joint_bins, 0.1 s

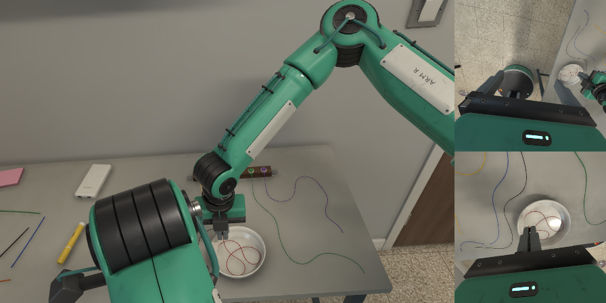R joints -53 131 29 102 109 -57 124, 572 -392 75, 0 -1 -100, -100 0 0, 3. L joints 99 -3 -77 64 -88 106 -111, 617 -120 294, 0 0 -100, 0 -100 0, 110. Torso joints 539. Camera 540 36 722, 1 -75 -66, -100 4 -6

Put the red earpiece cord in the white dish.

125 131 127 132 124 134 135 0 128 128 128 128 128 128 128 255 128
